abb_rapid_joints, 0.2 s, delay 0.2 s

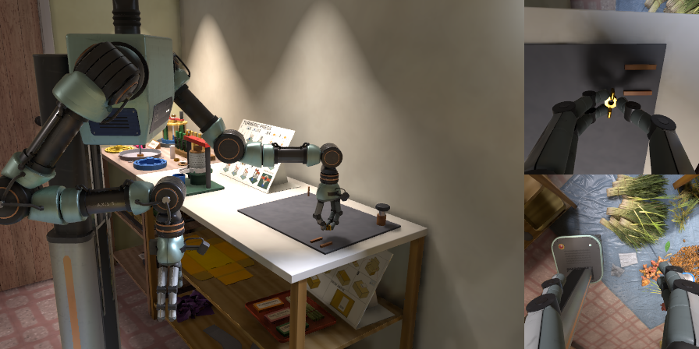R joints -45 6 140 1 -96 93, 185 -262 897, 0 -6 -100, 1 -100 6, 126, tips 0 -75 146, 12 74 147, -12 74 147. L joints 36 -1 55 -1 -91 34, 599 225 874, 0 0 -100, -83 -55 0, 9, tips 0 15 145, 12 -11 147, -12 -11 146. Torso joints 829. Base. Camera 374 -1148 1426, 1 96 -27, 100 -1 1
T_ROB_R: MoveAbsJ [-44.8,5.6,140.4,0.5,-95.5,93.5], vmax, fine, tool0;
T_ROB_R: g_MoveTo 126.1;
T_ROB_R: Set_thumb [0.0,-74.9,145.6];
T_ROB_R: Set_index [11.5,73.7,146.7];
T_ROB_R: Set_middle [-11.5,73.7,146.7];
T_ROB_L: MoveAbsJ [35.7,-1.3,55.0,-1.1,-90.6,34.3], vmax, fine, tool0;
T_ROB_L: g_MoveTo 8.8;
T_ROB_L: Set_thumb [0.0,14.8,145.3];
T_ROB_L: Set_index [11.5,-11.1,146.6];
T_ROB_L: Set_middle [-11.5,-11.1,146.2];
Set_torso [829.0];
Set_base [0.0,0.0,0.0];

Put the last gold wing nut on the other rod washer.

T_ROB_R: MoveAbsJ [-44.7,5.8,140.4,0.7,-95.5,93.6], vmax, fine, tool0;
T_ROB_R: Set_index [11.5,73.6,146.8];
T_ROB_R: Set_middle [-11.5,73.6,146.8];
T_ROB_L: MoveAbsJ [30.2,7.5,70.4,6.5,-100.6,32.1], vmax, fine, tool0;
T_ROB_L: g_MoveTo 0.0;
T_ROB_L: Set_thumb [0.0,7.6,142.6];
T_ROB_L: Set_index [11.5,-6.3,144.6];
T_ROB_L: Set_middle [-11.5,-7.4,144.5];
Set_base [-0.2,0.1,0.0];
